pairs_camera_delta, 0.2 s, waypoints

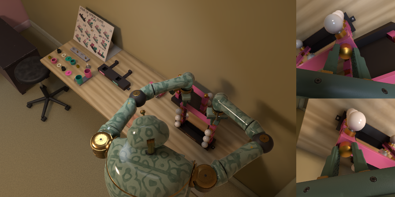R 378 138 1585, 4 59 81, -100 -1 6, 24. L 219 21 1679, 4 58 81, -2 -81 58, 24. Base. Camera 1641, -3 -59 -81

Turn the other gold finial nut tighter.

R: position x=+0 y=+1 z=+0 rotation rx=+0.9 ry=+16.0 rz=+22.1 grip=-24 | L: position x=+0 y=+0 z=-1 rotation rx=-0.1 ry=+0.2 rz=+0.1 grip=-24 | base forward=+0 left=+0 turn_left=+0.0
